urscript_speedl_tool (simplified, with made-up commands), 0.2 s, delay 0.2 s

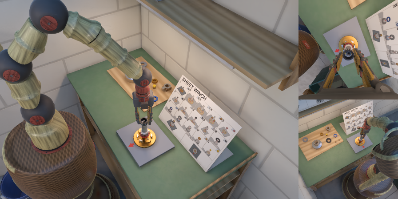R -27 925 749, 1 100 -1, 99 0 16, 39. Base. Camera 1104, 0 72 69, 100 0 0

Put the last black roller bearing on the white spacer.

speedl(in_tool([0.001, -0.002, 0.070, 0.00, 0.00, 0.00]), a=5)
rq_move(196)
set_base([0.000, 0.000, 0.00])
